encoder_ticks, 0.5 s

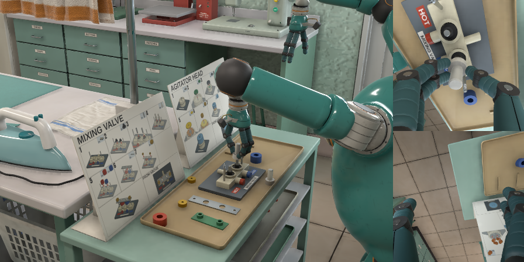R joints -39 147 70 78 127 -99 -57, 453 -273 323, 0 0 -100, 0 100 0, 126, tips 0 -75 146, 12 74 147, -12 74 147. L joints 118 63 -104 111 -71 70 52, 423 159 101, -3 1 -100, 97 -22 -3, 21, tips 0 19 145, 12 -20 147, -12 -18 146. Torso joints 472. Base. Camera -342 1385 798, 55 -73 -40, -80 -61 0
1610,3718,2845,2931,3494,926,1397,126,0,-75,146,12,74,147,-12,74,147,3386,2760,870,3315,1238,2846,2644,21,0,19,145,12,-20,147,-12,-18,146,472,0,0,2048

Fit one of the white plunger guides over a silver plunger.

1610,3718,2845,2931,3494,926,1397,126,0,-75,146,12,74,147,-12,74,147,3341,2755,875,3283,1262,2829,2600,5,0,13,143,12,-14,145,-12,-15,145,472,0,0,2048
